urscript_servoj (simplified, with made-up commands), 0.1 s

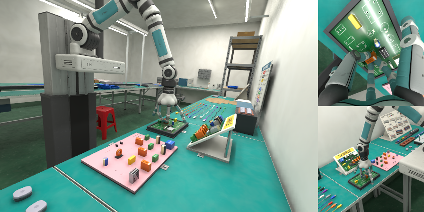R joints -18 48 108 3 22 104, 528 157 35, 1 3 -100, 2 -100 -3, 12, tips 0 -14 147, 97 -32 141, 9 11 147, -8 11 147, -98 -32 141. Torso joints 781. Base. Camera 850 -523 275, -47 86 -22, 86 50 9
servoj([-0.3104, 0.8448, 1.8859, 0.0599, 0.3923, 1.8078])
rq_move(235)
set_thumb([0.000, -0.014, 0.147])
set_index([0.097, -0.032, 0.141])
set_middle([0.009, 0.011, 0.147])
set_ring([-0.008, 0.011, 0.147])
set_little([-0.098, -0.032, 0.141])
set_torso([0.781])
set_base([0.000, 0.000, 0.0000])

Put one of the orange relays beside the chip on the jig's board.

servoj([-0.3095, 0.8502, 1.8880, 0.0681, 0.3779, 1.7990])
rq_move(255)
set_thumb([0.000, -0.008, 0.144])
set_index([0.098, -0.031, 0.140])
set_middle([0.009, 0.008, 0.146])
set_ring([-0.008, 0.007, 0.145])
set_little([-0.097, -0.032, 0.141])
set_base([0.000, 0.000, -0.0001])
